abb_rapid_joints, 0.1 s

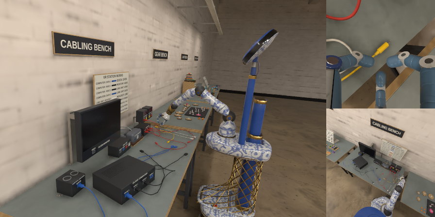R joints -5 47 -21 88 56 22 7, 716 -80 43, 54 0 -84, 42 -86 27, 24, tips 0 -20 133, 17 10 133, -17 10 133. Torso joints 529. Base. Camera 98 1775 702, 30 -92 -24, -95 -32 6
MoveAbsJ [-5.4,47.4,-21.0,87.7,55.7,21.8,6.8], vmax, fine, tool0;
g_MoveTo 23.9;
Set_thumb [0.0,-20.1,132.7];
Set_index [17.1,10.1,132.8];
Set_middle [-17.1,10.2,132.7];
Set_torso [529.2];
Set_base [0.0,0.0,0.0];

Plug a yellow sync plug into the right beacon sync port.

MoveAbsJ [-4.9,51.1,-20.5,83.4,55.7,22.2,7.3], vmax, fine, tool0;
g_MoveTo 23.8;
Set_index [17.0,10.1,132.9];
Set_middle [-17.0,10.2,132.8];
Set_base [0.1,-0.1,0.0];
